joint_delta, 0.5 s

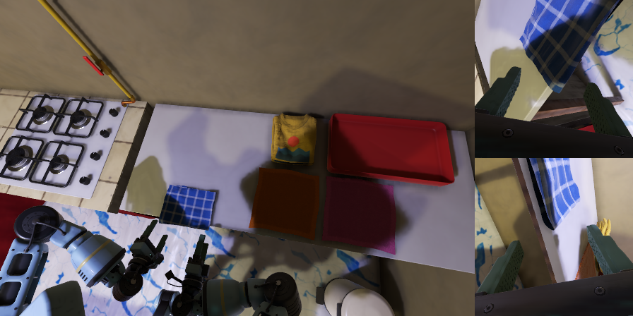R joints 85 30 -112 134 -24 -108 13, 412 -103 32, 93 1 -36, 36 -1 93, 75. L joints 116 15 -122 134 23 -103 56, 427 72 57, 80 3 -60, -56 -31 -77, 75. Torso joints 381. Base. Camera 455 -320 898, 33 16 -93, 16 -98 -11

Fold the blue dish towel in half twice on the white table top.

R491464515470510496493500 L480408343465361408474500 B500500500
